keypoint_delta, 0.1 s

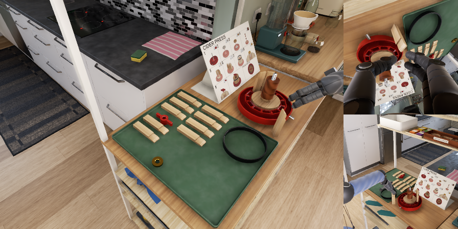R 474 541 632, -49 82 30, -81 -30 -50, 19, tips 0 -21 176, 15 21 178, -15 21 178. Base. Camera 736, -1 69 72, 100 1 0

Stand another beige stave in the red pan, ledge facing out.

R467492509541520476541528491t500502500i500498500m500498500 B500500500
